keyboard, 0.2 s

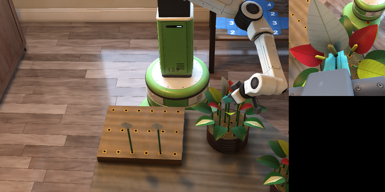R 236 1341 1298, -48 76 44, 68 0 73, 6. Base. Camera 2351, -6 71 71, 100 8 0

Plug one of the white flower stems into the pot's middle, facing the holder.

> a1 f8 x6
